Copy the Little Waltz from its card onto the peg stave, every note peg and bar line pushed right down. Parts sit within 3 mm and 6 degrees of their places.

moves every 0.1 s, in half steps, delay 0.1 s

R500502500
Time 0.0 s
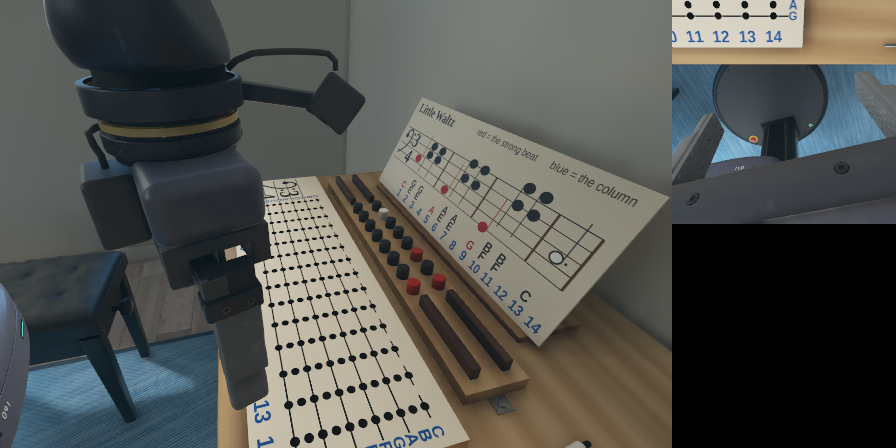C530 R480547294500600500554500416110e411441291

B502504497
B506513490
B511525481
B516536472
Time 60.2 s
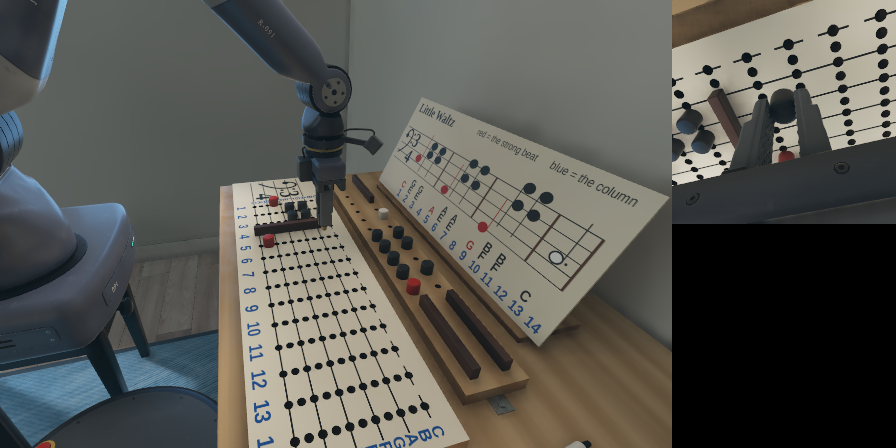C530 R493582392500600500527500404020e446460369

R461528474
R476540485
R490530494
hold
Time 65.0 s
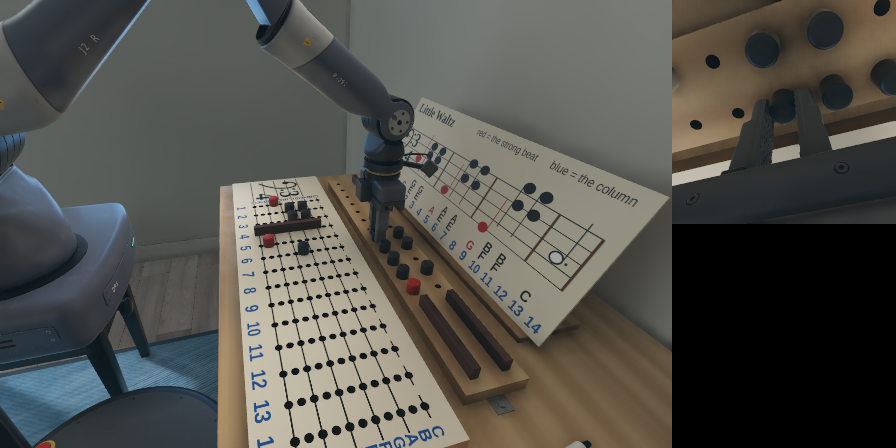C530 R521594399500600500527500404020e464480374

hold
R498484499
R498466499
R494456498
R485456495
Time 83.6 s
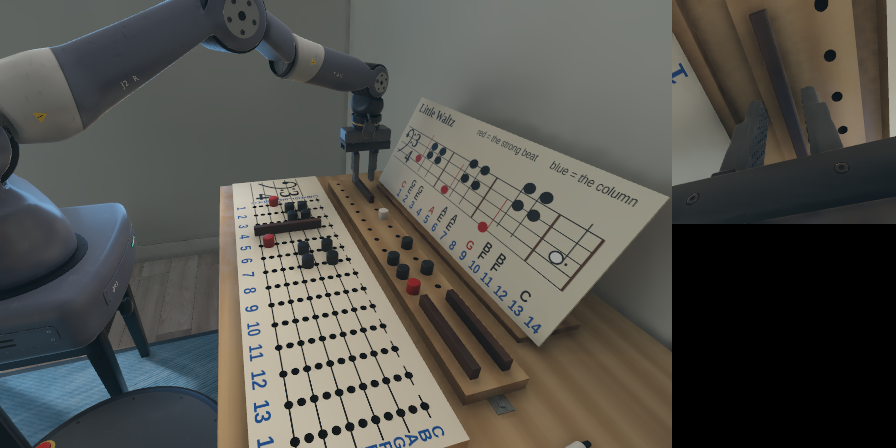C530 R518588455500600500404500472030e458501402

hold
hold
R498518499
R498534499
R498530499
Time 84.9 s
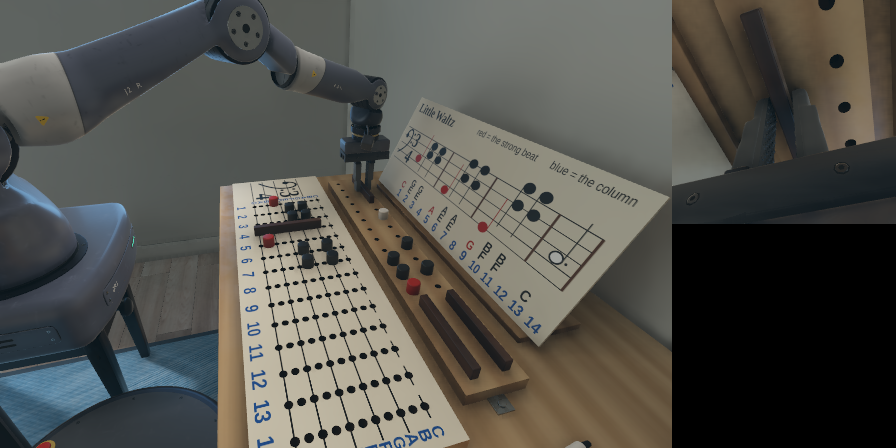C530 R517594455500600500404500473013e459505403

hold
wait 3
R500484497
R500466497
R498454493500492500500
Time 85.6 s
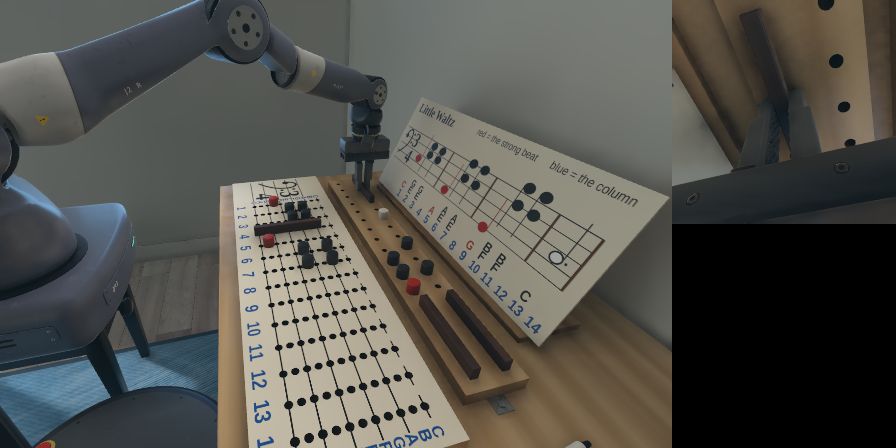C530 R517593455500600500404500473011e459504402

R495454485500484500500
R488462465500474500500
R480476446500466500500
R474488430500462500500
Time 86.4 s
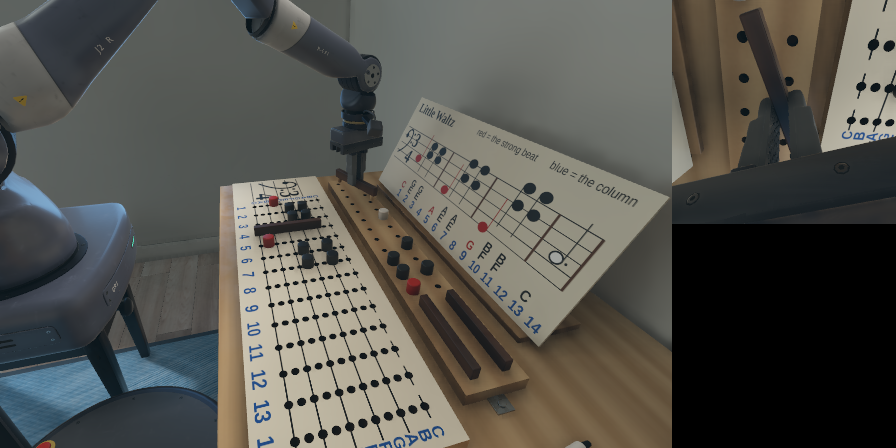C530 R511582435501600501422501437011e454480391

R470500416500464500500
R468500414500462500500
R470500413499462502500
R470500416499462502500
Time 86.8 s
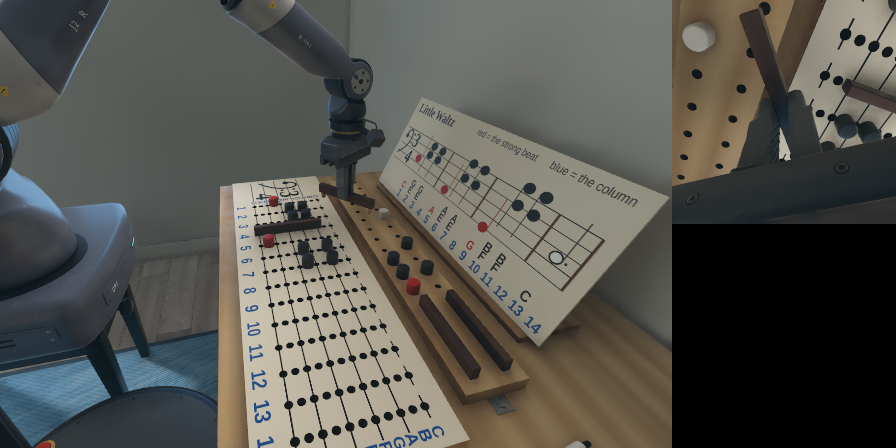C530 R505582417501600501443501418011e451470381

R471500417500464500500
R470500416500464500500
R471502414500462500500
R470502416500462500500
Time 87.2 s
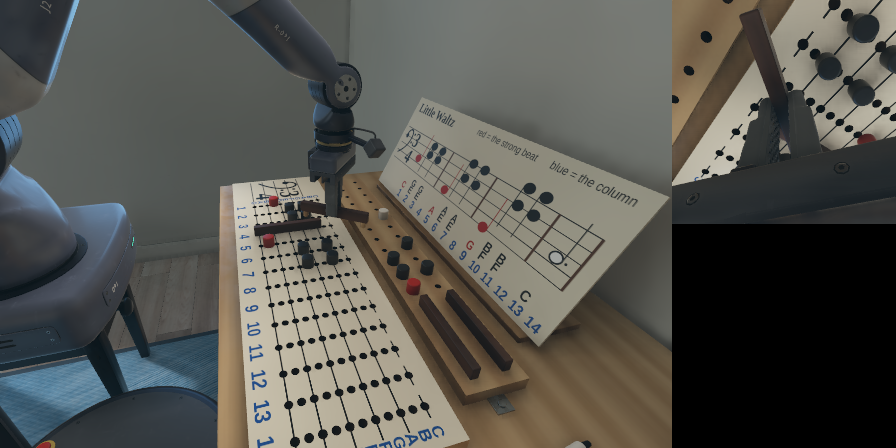C530 R499582398500600500468501405011e448462372

R470500416499462502500
R471500417499462502500
R471502420500464500500
R473508427500464500500
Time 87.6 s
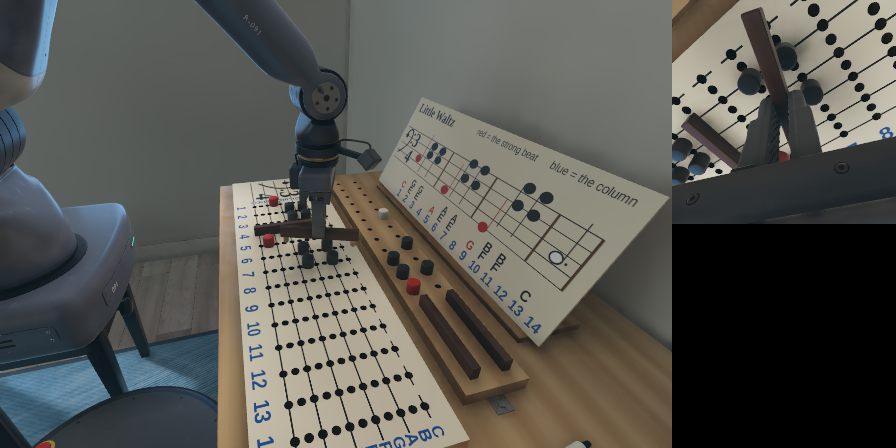C530 R493582380500600500497500400011e445457362

R479514439500464500500
R486528459500470500500
R491538477500478500500
R496530489
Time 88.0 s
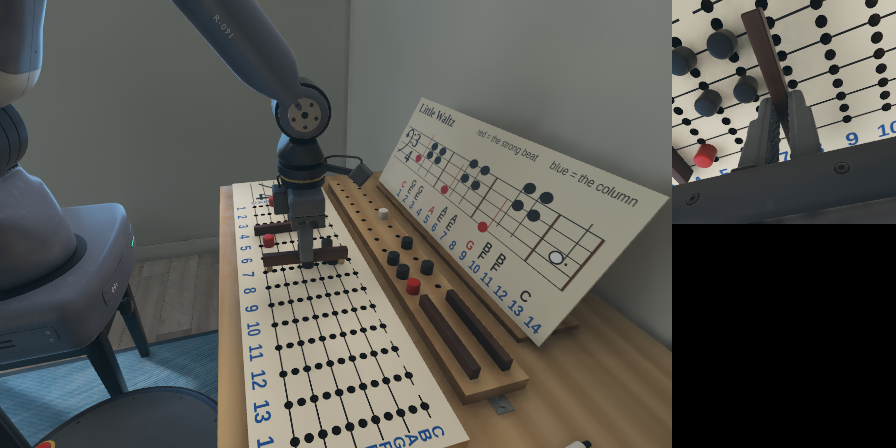C530 R488585367500600501522501402011e445456356

hold
R498502499498498499500
hold
R499502502500500500500
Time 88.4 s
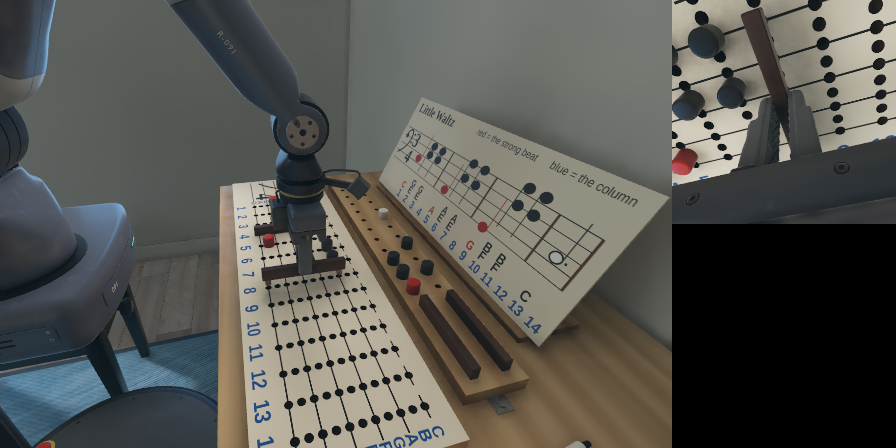C530 R488589365500600500527500404011e448458356

hold
R498510499
R498520496
R500524497
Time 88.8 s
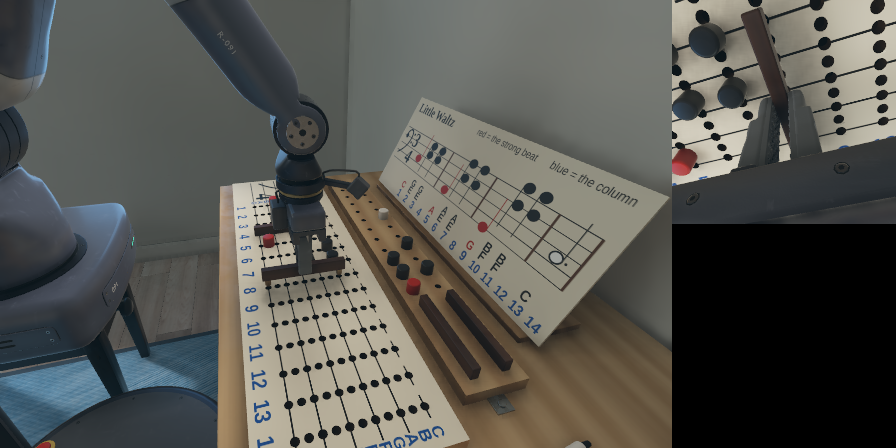C530 R488589366500600500527500404011e448458356

R498522499
R498518499
R498514499
R498514499
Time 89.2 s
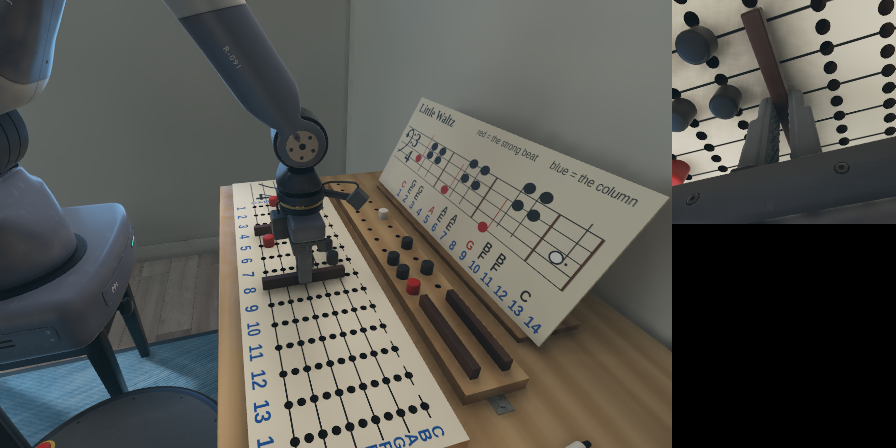C530 R488593365500600500527500404011e451460357

hold
hold
R498514499500500500519
hold
hold
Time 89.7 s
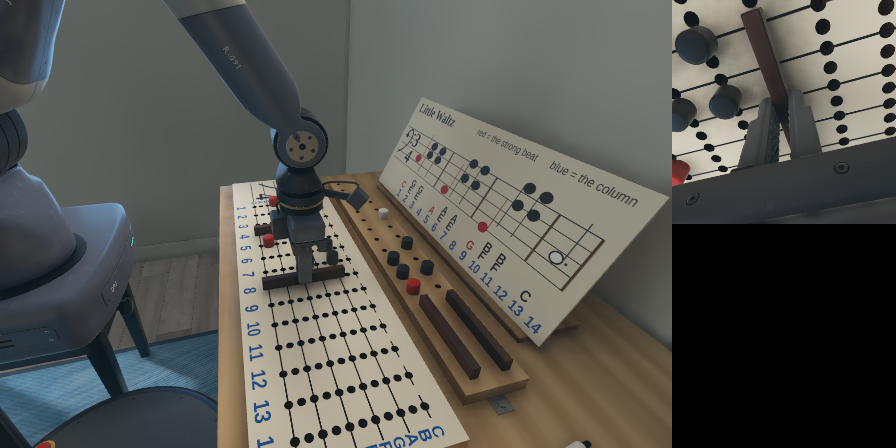C530 R488594365500600500527500404015e451461357

hold
hold
hold
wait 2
R500484500
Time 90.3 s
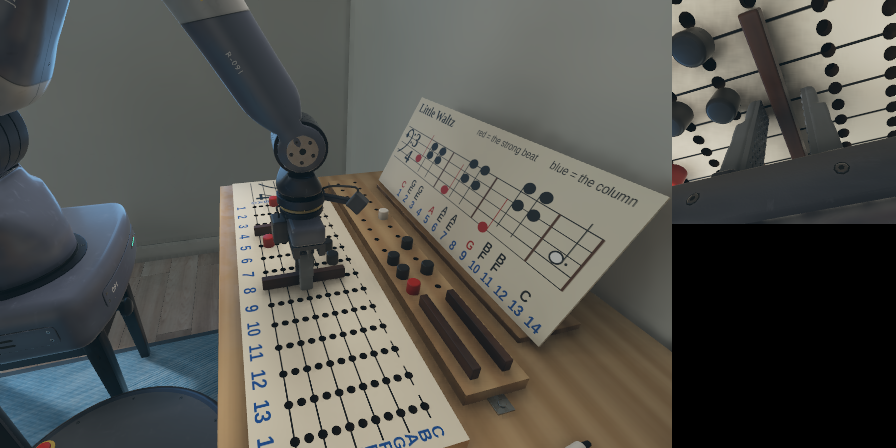C530 R488595365500600500527500404030e452461357

R503466500
R515462497
R531468495
R555478492
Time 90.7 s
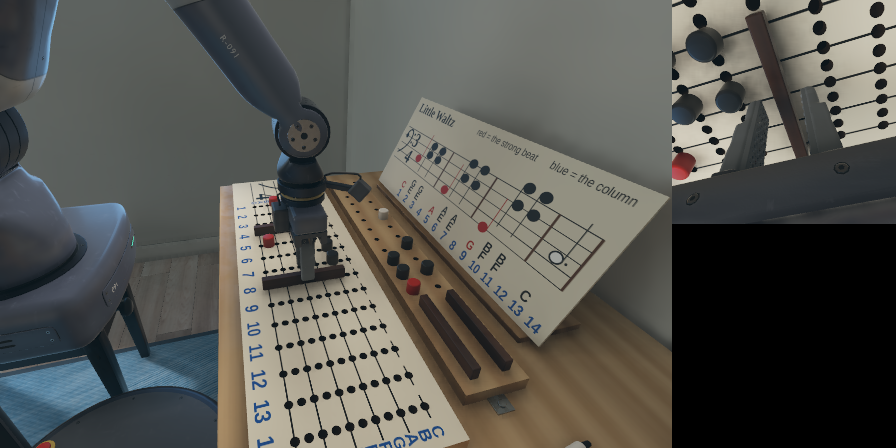C530 R489589365500600500527500404030e448458356

R573488489
R586496487
R590500488
R590500488
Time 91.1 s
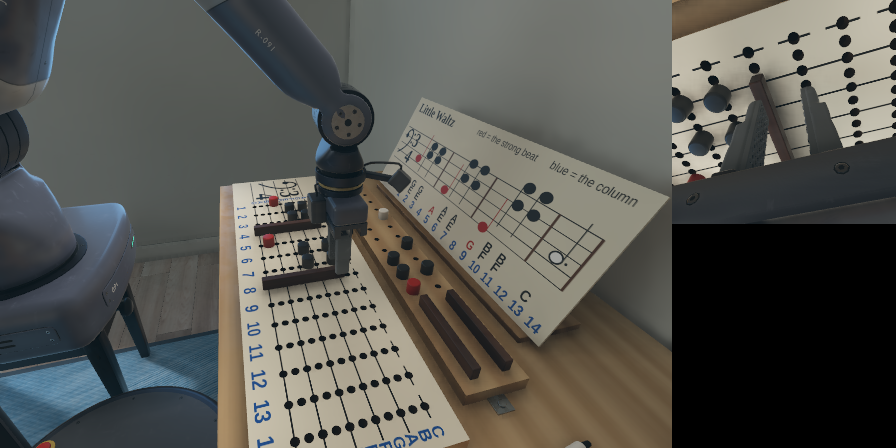C530 R505585363500600500527500404030e453462354

R590502488
R580504490
R572508491
R553512493
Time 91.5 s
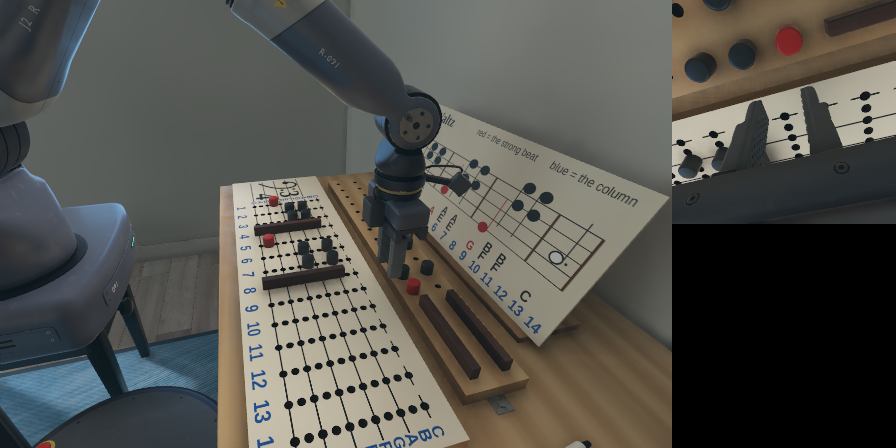C530 R524585361500600500527500404030e462471353

R534516495
R513512498
hold
hold
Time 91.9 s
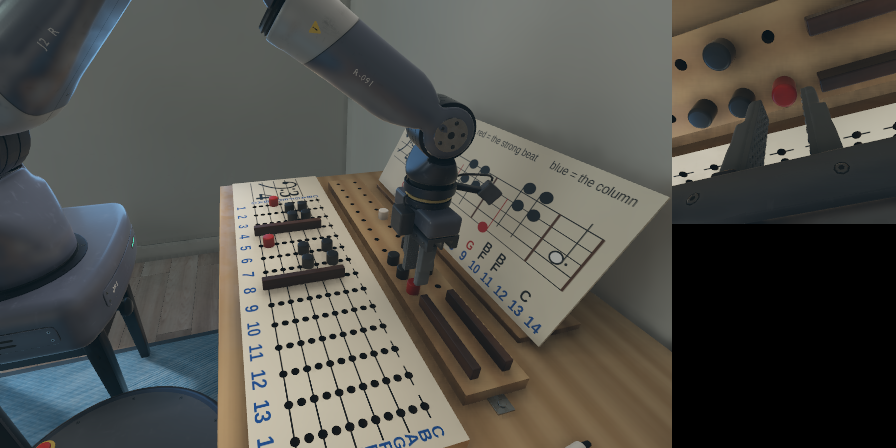C530 R532588360500600500527500404030e467477353

R498500499
R500504500
R500518500
R498534499
R498532499
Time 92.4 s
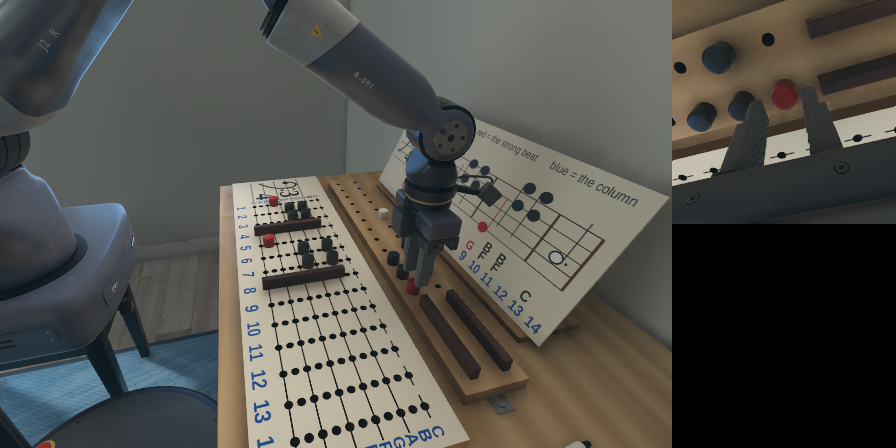C530 R532589360500600500527500404030e468478353

R498520499
R498508499
hold
R498502499500500500470
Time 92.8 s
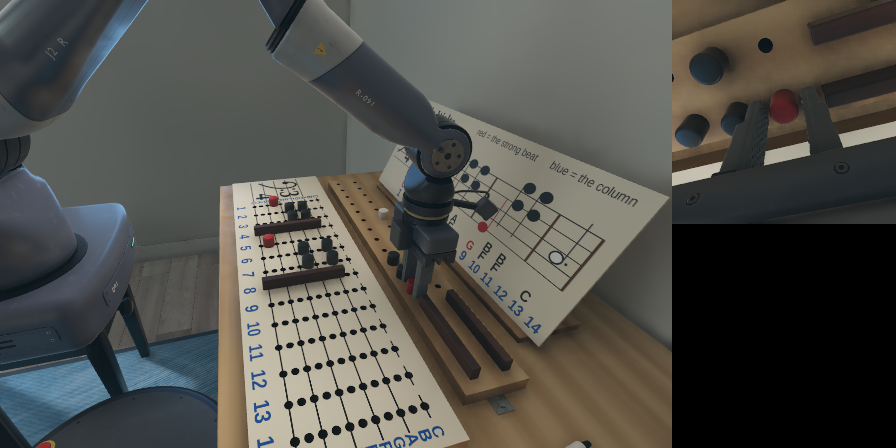C530 R532594360500600500527500404030e470480353

hold
hold
hold
hold
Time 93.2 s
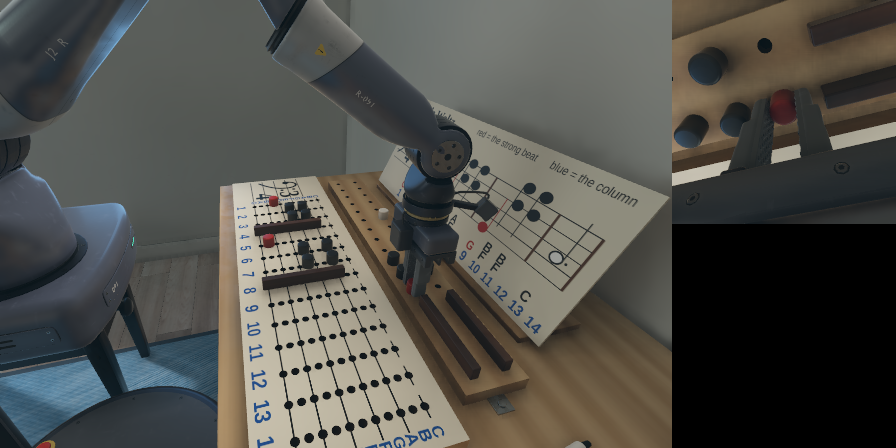C530 R532594360500600500527500404020e470481353

hold
R497484500
R497466500
R493454499
R481456497
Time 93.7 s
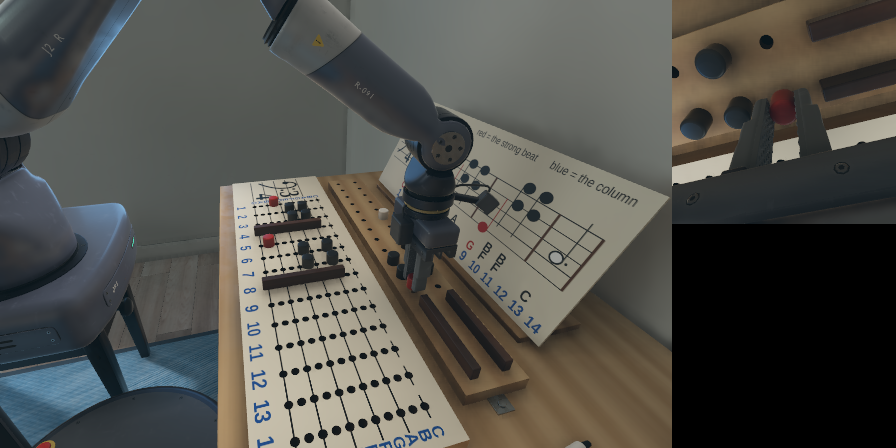C530 R532590360500600500527500404020e468478353

R458464493
R433478489
R410490485
R395498483
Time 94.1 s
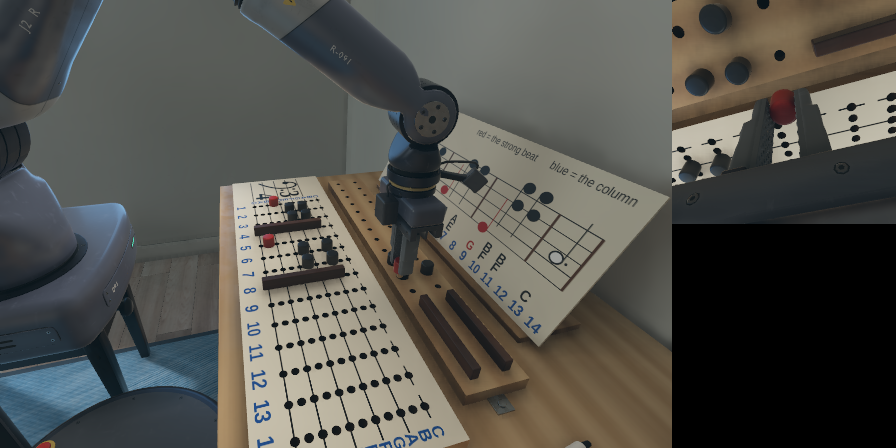C530 R524582359500600500527500404020e461469352

R392500484
R390500484
R392502484
R394502482
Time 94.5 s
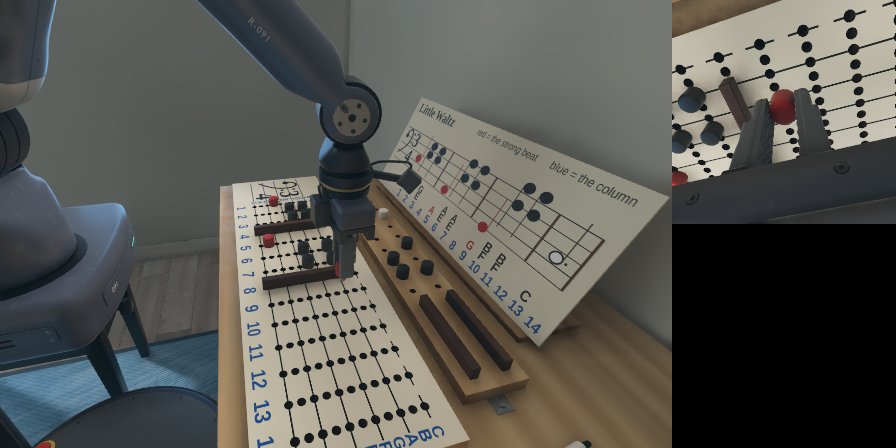C530 R501582355501600500527500404020e449458350

R404508486
R420516489
R448530492
R471538494
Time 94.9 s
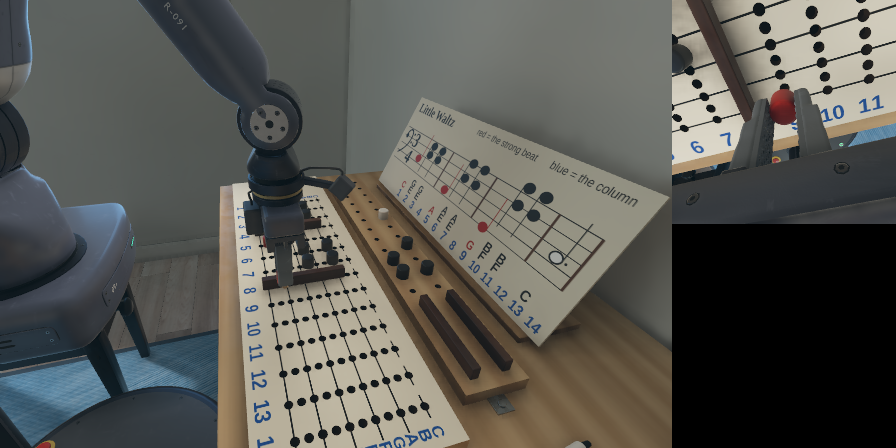C530 R480584352500600500527500404020e440452348

R487528497
hold
R500502500
hold
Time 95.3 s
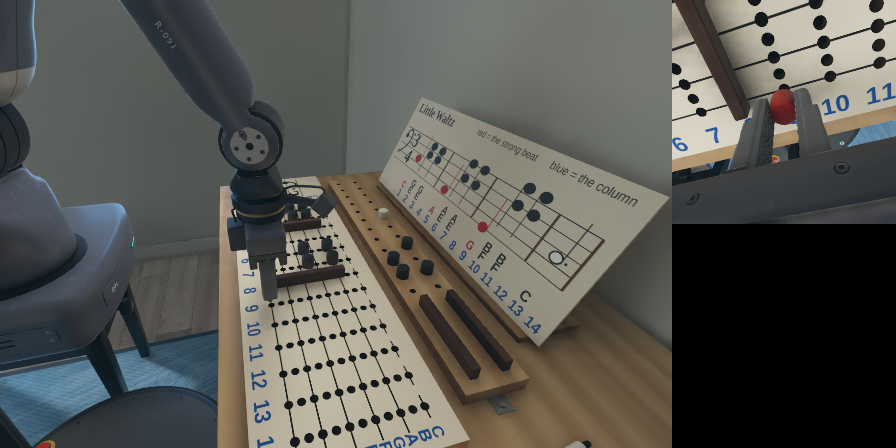C530 R476589351500600500527500404020e443454348

hold
hold
R500502500
R500504500
R500504500
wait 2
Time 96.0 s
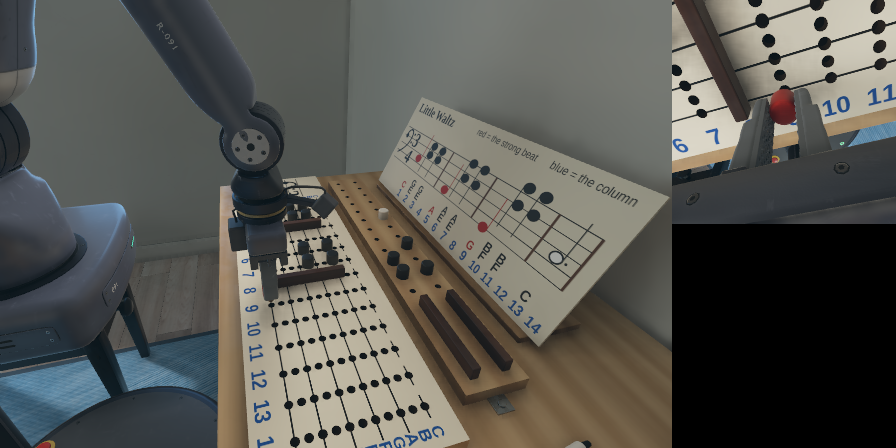C530 R476589351500600500527500404020e444454348

R500510500
R501520498
R501524498
R498524499
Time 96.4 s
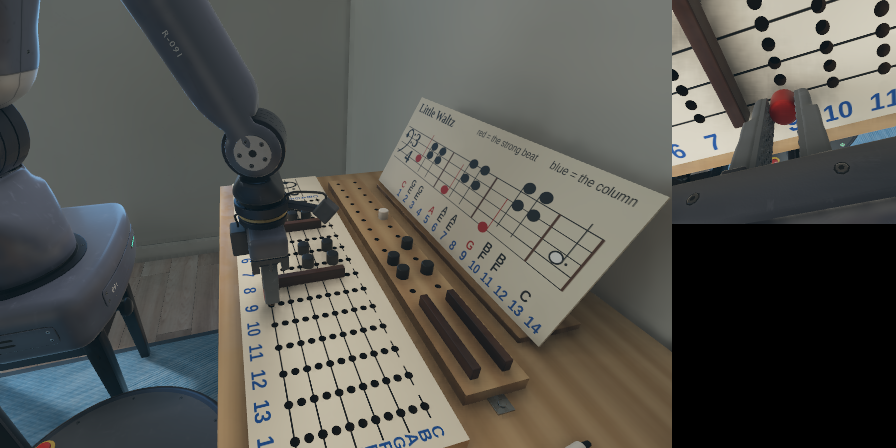C530 R477592351500600500527500404020e445455348

R498520499
R498514499
R500508500
hold
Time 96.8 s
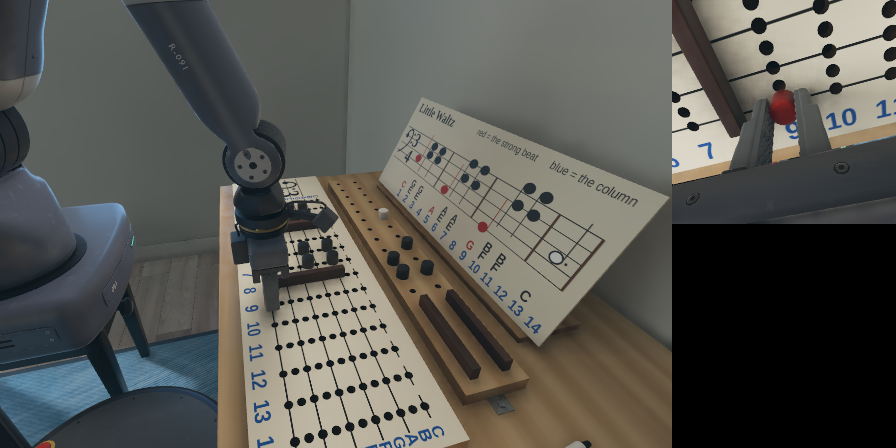C530 R477594351500600500527500404020e448457349

hold
R500508500500500500510
hold
hold
hold
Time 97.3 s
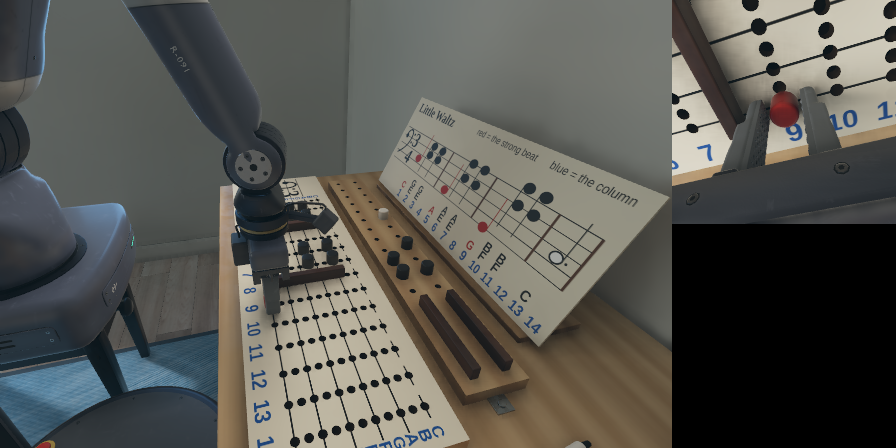C530 R477595351500600500527500404030e449458349

hold
hold
R498484499
R500466500
R513462506
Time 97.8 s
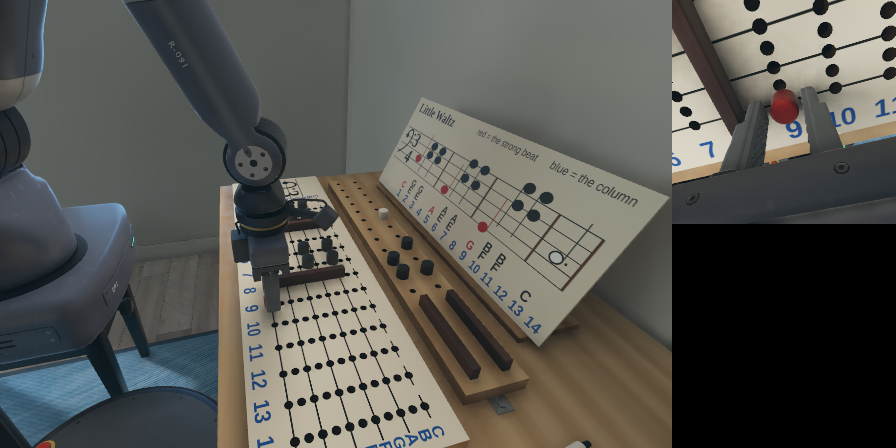C530 R477592351500600500527500404030e448457349

R531470516
R552478529
R568486538
R580496542
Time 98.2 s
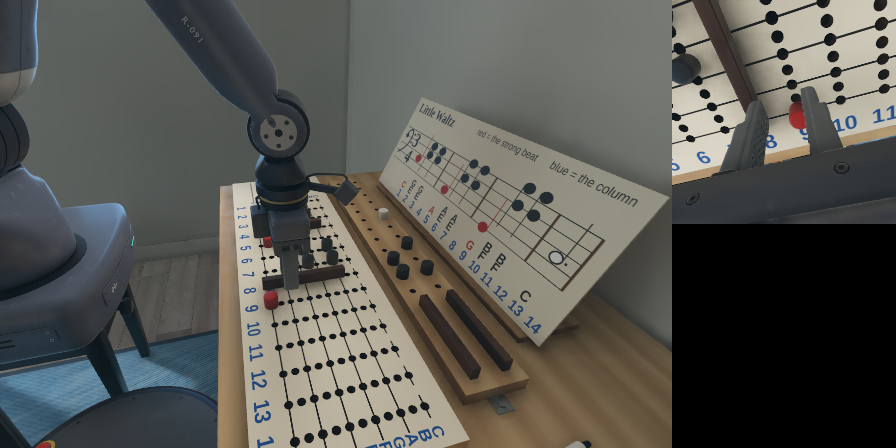C530 R485586356500600500527500404030e444454350

R584500544
R584502546
R586502548
R584502546
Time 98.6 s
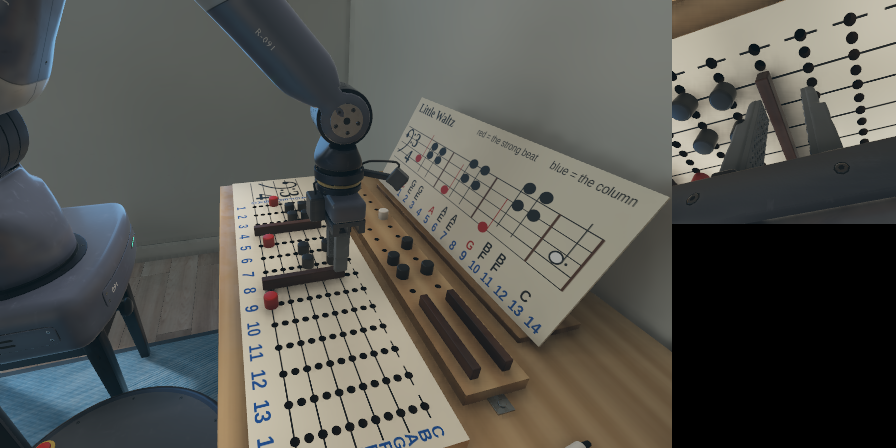C530 R504585367500600500527500404030e451461355

R584502544
R577504540
R566508536
R549514526
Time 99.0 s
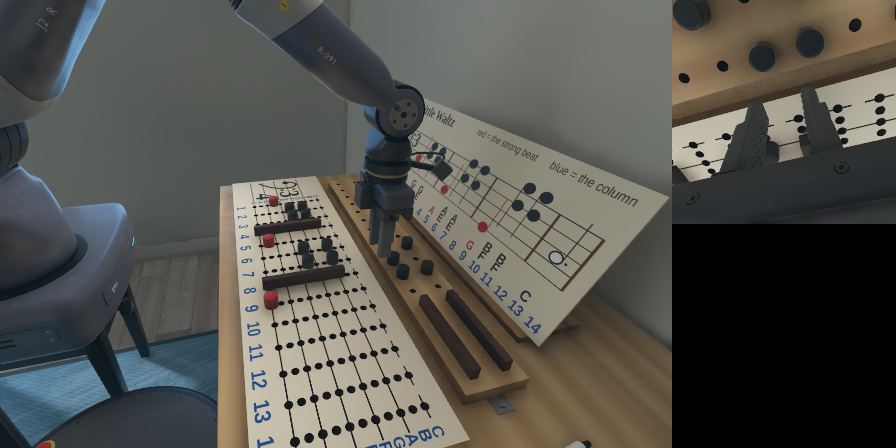C530 R521586376500600500527500404030e460470360

R530516518
R515510507
hold
hold
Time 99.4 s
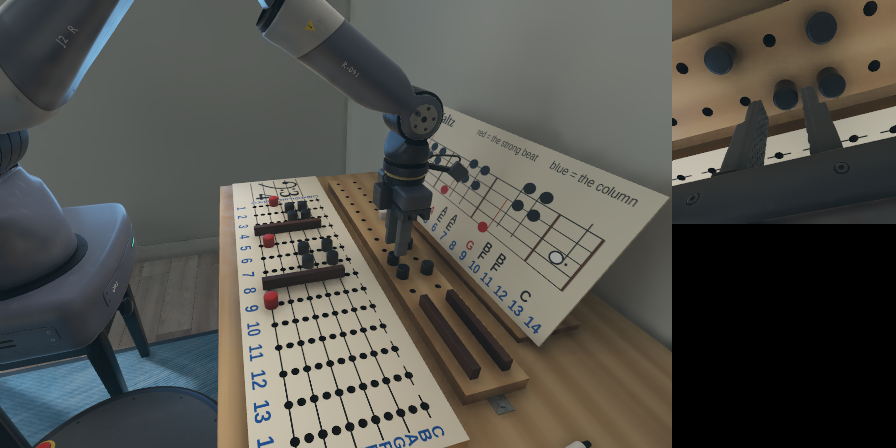C530 R527588380500600500527500404030e465476363

hold
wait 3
R496500499
hold
hold
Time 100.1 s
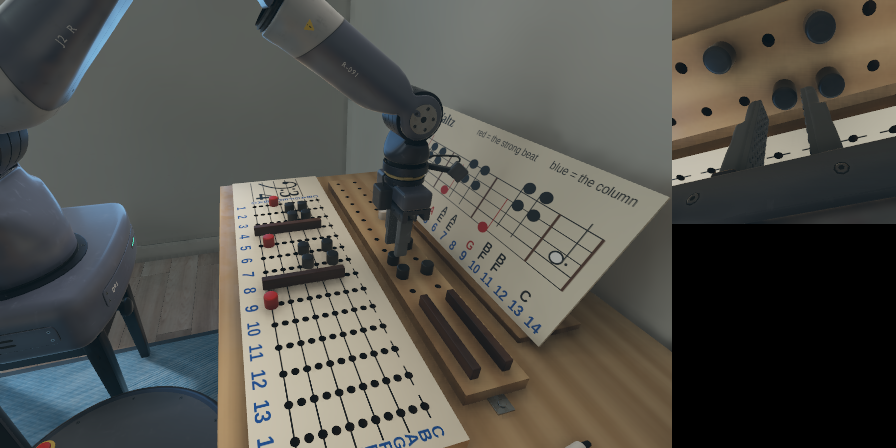C530 R527588380500600500527500404030e465476363

hold
R500518497
R500534497
R498534499
R498520499
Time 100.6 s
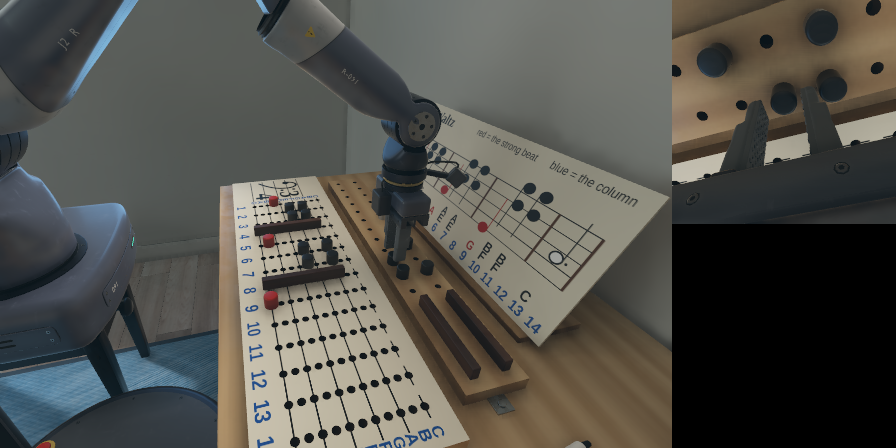C530 R527591380500600500527500404030e466478363

R498510499
hold
hold
R498500499500500500470
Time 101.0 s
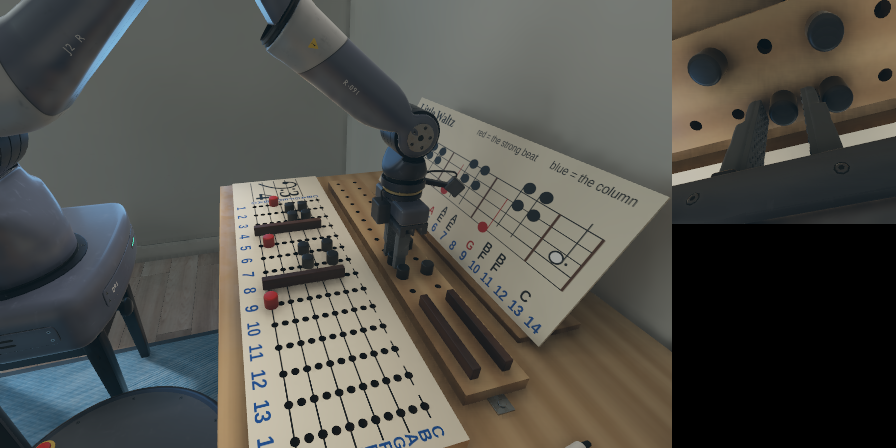C530 R527594380500600500527500404030e467480363

hold
hold
hold
hold
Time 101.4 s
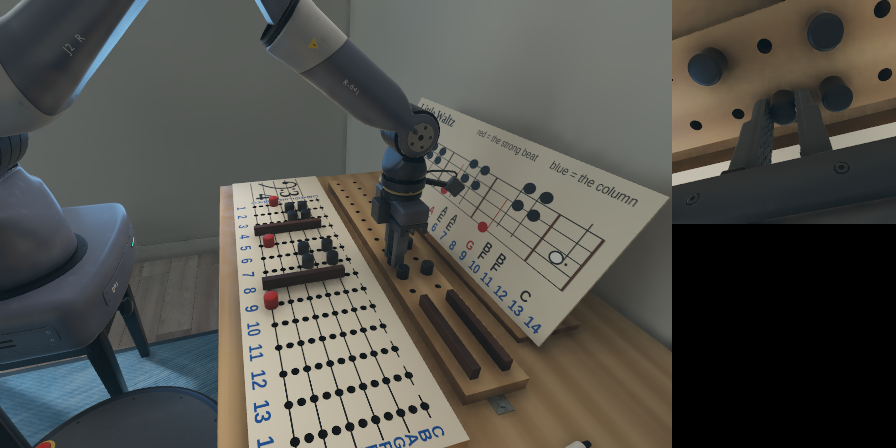C530 R527594379500600500527500404020e467479363

hold
R498484499
R498466499
R494456495
R488454487
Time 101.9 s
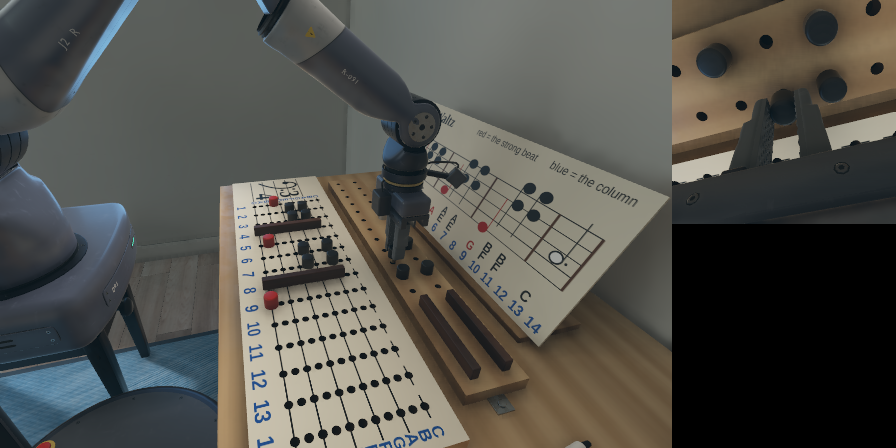C530 R527589379500600500527500404020e465477363

R474464469
R460478452
R447490436
R438498425
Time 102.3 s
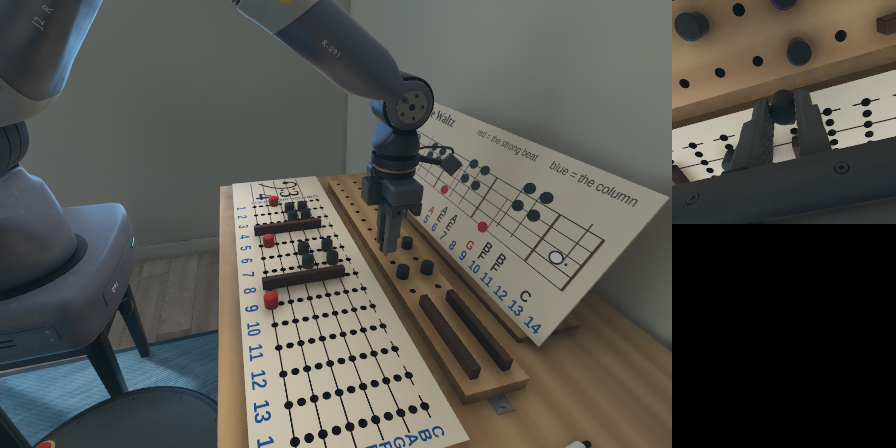C530 R520582371500600500527500404020e460469359

R435500422
R435502422
R444508433
R452516443
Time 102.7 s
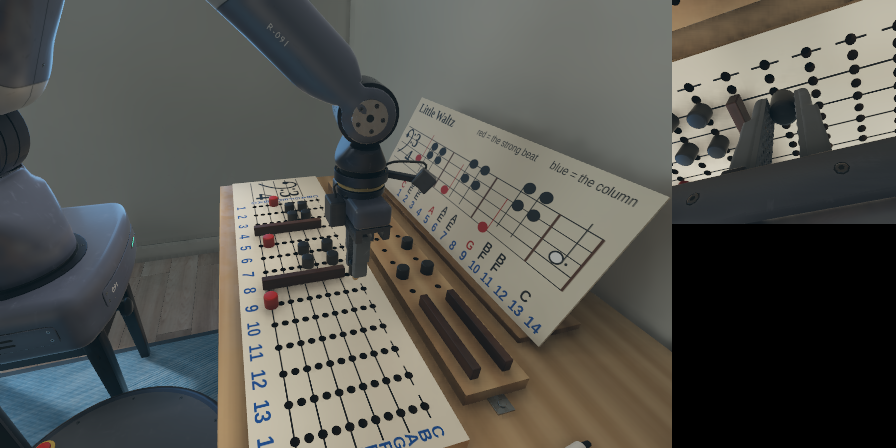C530 R507582355500600500527500404020e453461350

R466528460
R481538479
R492530491
hold
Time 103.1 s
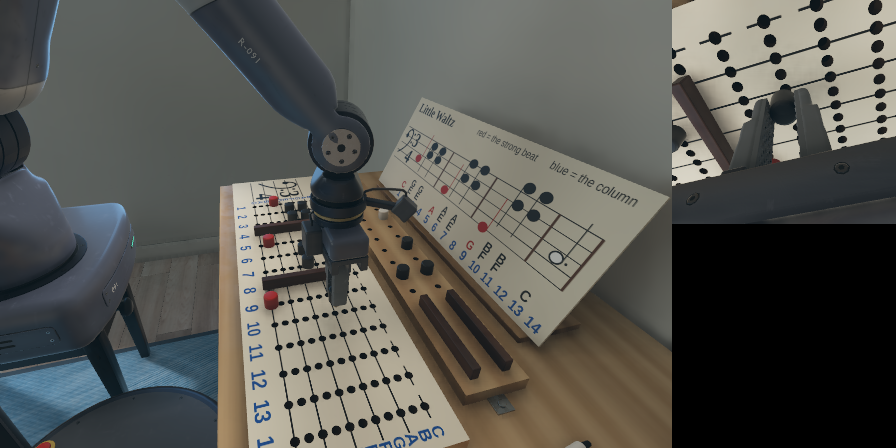C530 R501588347500600500527500404020e453461346

R497502500
hold
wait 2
R498510499
R498520499
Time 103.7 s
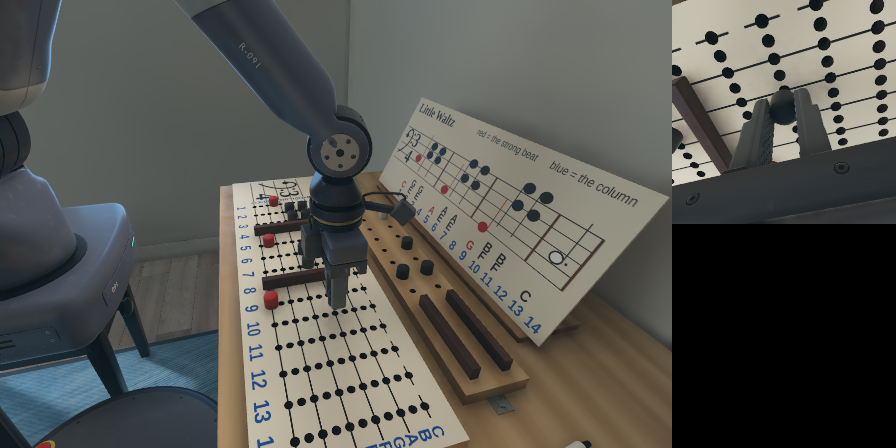C530 R501589347500600500527500404020e454462346

R500524500
R500522500
R498518499
R498514499
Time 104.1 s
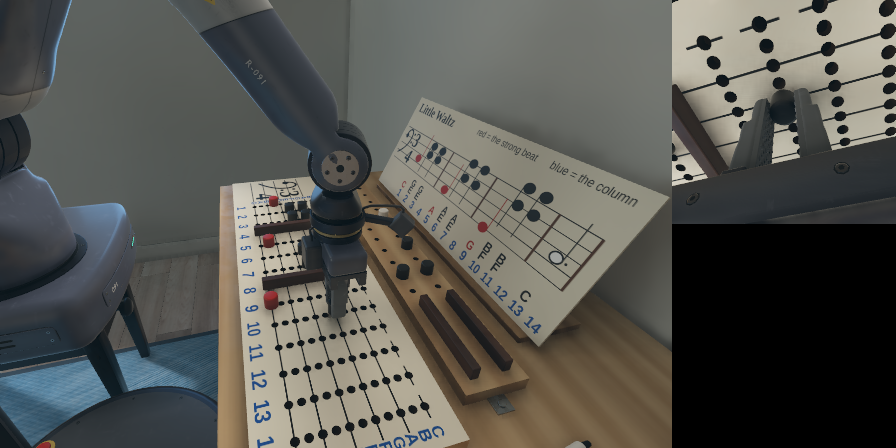C530 R501594347500600500527500404020e456464346

R500508500
hold
hold
R500506500500500500510
hold
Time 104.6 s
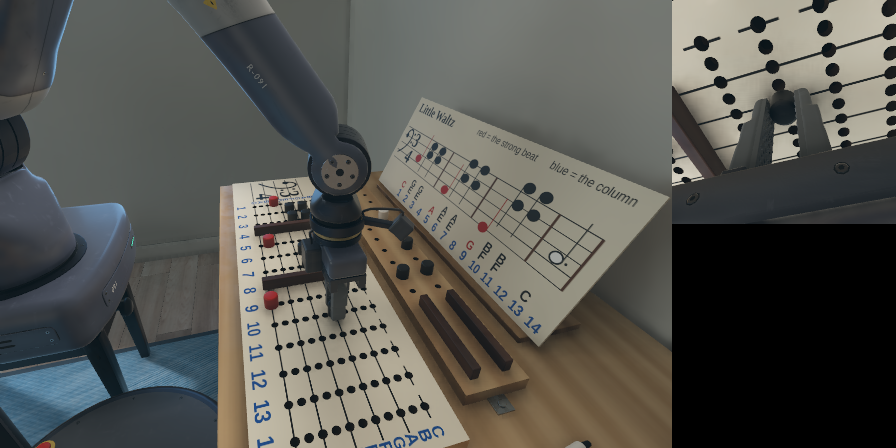C530 R501594347500600500527500404020e457465346

hold
hold
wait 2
R498484499
R502466501
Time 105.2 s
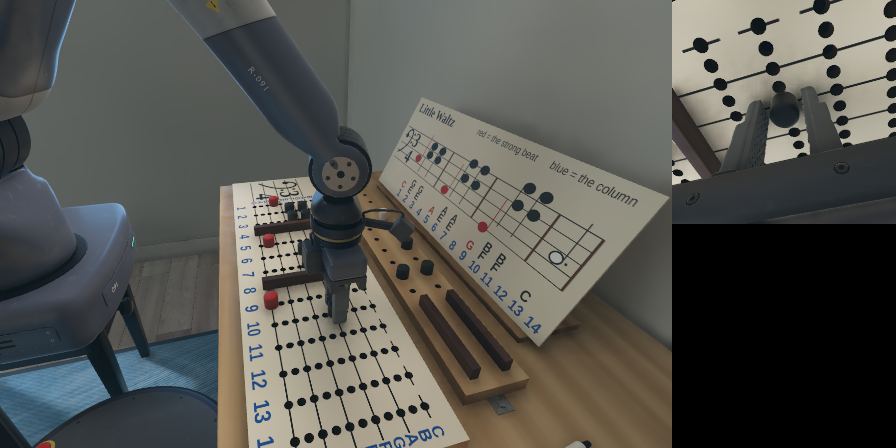C530 R501595347500600500527500404030e458465346

R508462512
R519470527
R536476544
R547486559
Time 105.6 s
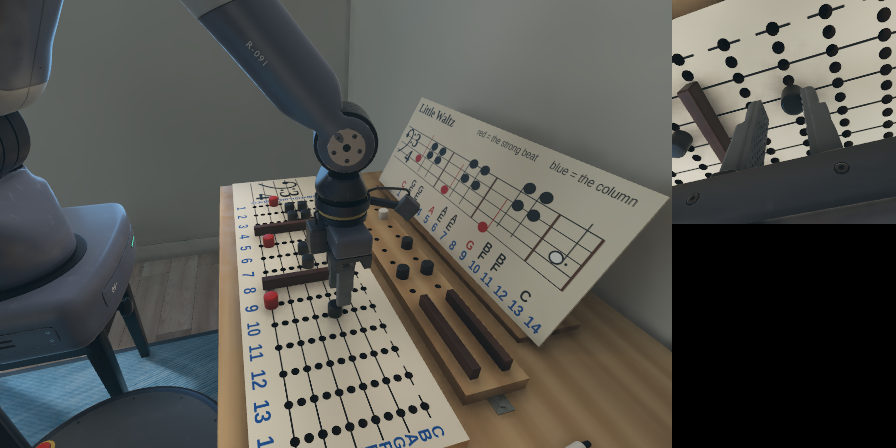C530 R503587350500600500527500404030e454462347

R553494570
R556500572
R558502574
R557502575
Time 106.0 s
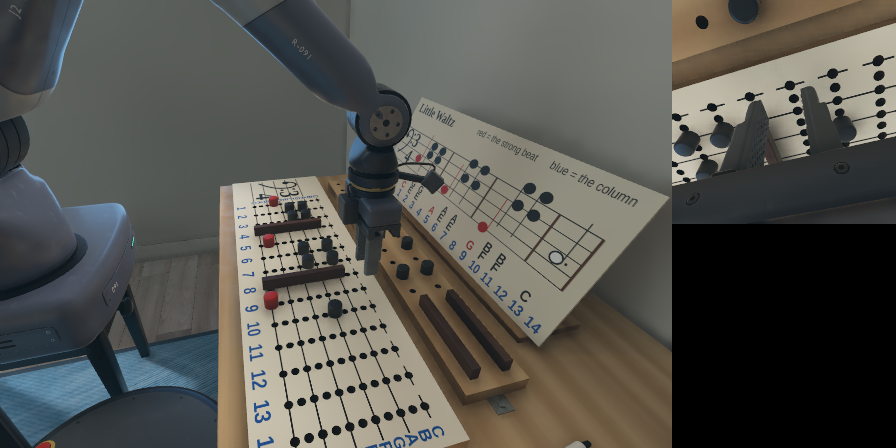C530 R515585365500600500527500404030e458466355

R557502575
R556502572
R553504567
R547508559
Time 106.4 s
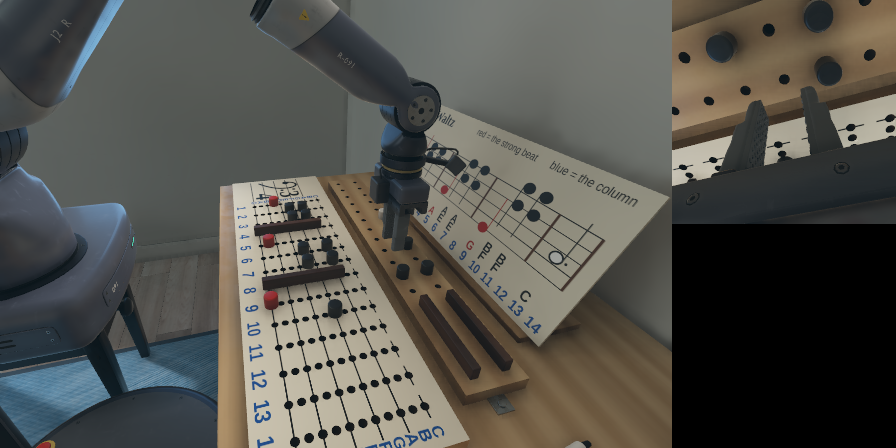C530 R527585382499600500527500404030e464475364

R533512544
R519516527
R509512511
hold
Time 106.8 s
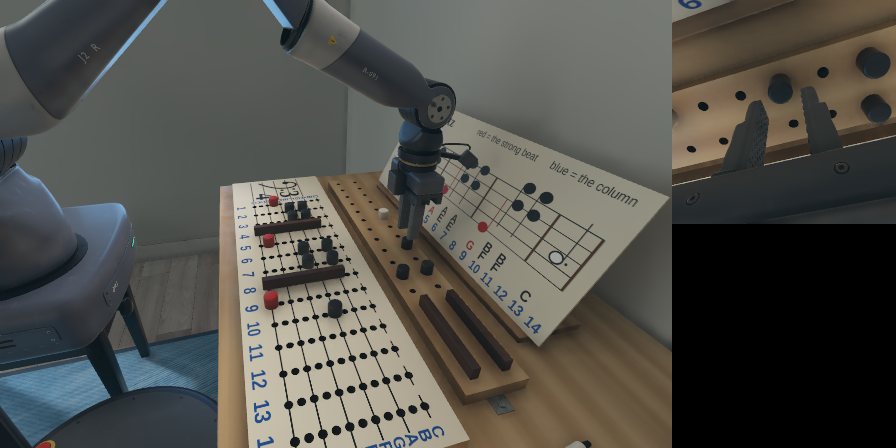C530 R535587392499600500527500404030e468484369

hold
hold
R498516499
R498532499
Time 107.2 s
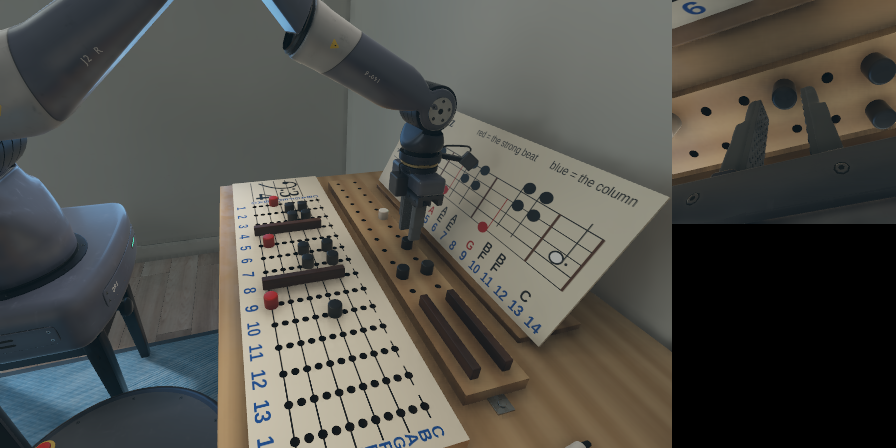C530 R535588392500600500527500404030e468485369

R498532499
R498520499
R498508499
hold
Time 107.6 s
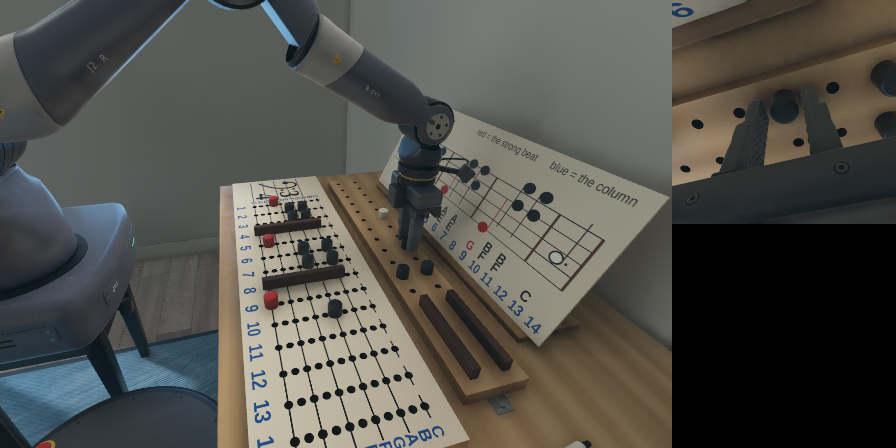C530 R535594392500600500527500404030e470488370

hold
R498502499500502500470
hold
hold
R498500499
